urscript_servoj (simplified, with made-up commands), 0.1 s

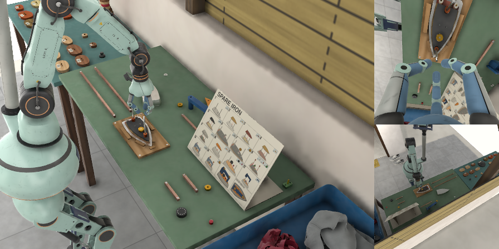R joints 13 8 126 3 39 0, 346 -83 174, 0 0 -100, 96 -27 0, 23, tips 0 -20 146, 17 10 146, -17 9 146. Torso joints 276. Base. Camera -221 -1389 1246, 39 67 -63, 86 -51 0
servoj([0.2303, 0.1353, 2.2000, 0.0512, 0.6730, 0.0028])
rq_move(214)
set_thumb([0.000, -0.020, 0.146])
set_index([0.017, 0.010, 0.146])
set_middle([-0.017, 0.009, 0.146])
set_torso([0.276])
set_base([0.000, 0.000, 0.0000])

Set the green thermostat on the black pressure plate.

servoj([0.2332, 0.1396, 2.1962, 0.0531, 0.6739, -0.0018])
set_base([0.002, -0.004, 0.0000])
